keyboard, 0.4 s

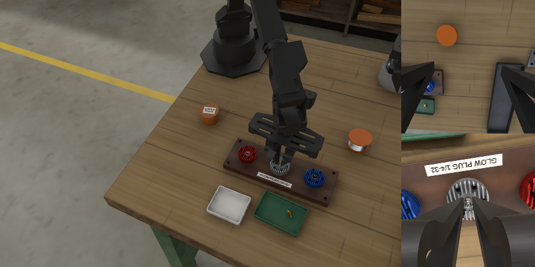R 116 657 435, 0 100 0, -84 0 54, 9. L 358 489 454, 0 100 7, 88 3 -47, 66. Camera 1557, -8 78 62, 99 10 0

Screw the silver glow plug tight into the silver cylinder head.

R> e1 x4
